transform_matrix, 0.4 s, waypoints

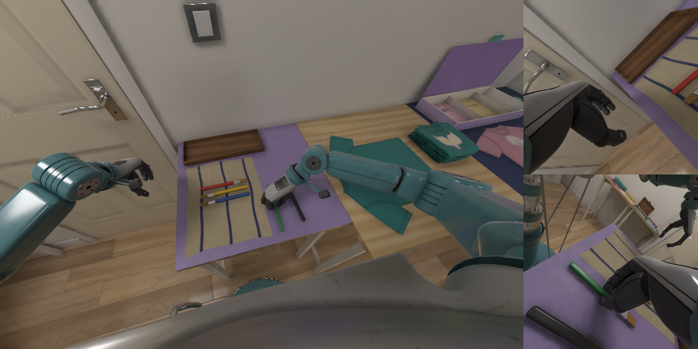R 386 -123 15, 0 0 -100, -4 100 0, 11, tips 15 34 125, 21 60 126, 4 59 126. L 498 261 113, 0 0 -100, -100 2 0, 44, tips 15 -18 124, 21 -77 125, 4 -77 125. Base. Camera 140 -17 568, 56 -13 -82, -23 -97 0
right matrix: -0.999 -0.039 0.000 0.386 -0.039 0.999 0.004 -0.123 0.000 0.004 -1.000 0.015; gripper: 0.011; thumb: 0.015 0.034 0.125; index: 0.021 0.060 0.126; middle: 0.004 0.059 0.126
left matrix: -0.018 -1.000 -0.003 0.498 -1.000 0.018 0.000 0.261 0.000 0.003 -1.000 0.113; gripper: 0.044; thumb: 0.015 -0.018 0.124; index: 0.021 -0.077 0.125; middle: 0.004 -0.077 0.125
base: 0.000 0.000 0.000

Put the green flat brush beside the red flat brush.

right matrix: -0.999 -0.039 0.000 0.385 -0.039 0.999 0.001 -0.124 0.000 0.001 -1.000 0.014; gripper: 0.000; thumb: 0.016 0.045 0.121; index: 0.021 0.051 0.123; middle: 0.005 0.054 0.124
left matrix: -0.018 -1.000 -0.003 0.499 -1.000 0.018 0.000 0.261 0.000 0.003 -1.000 0.113; gripper: 0.045; thumb: 0.016 -0.017 0.124
